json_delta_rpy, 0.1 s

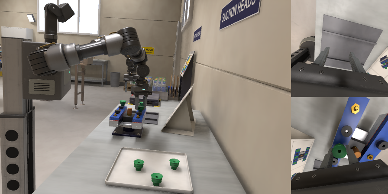R 539 -44 145, 0 0 -100, -94 -34 0, 37. L 527 390 166, 0 0 -100, 97 -25 0, 61. Base. Camera 328 -1397 450, 17 97 -18, 98 -16 7

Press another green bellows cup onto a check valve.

{"right": {"position": {"x": 0.0, "y": 0.0, "z": 3.0}, "grip": 0.20}}
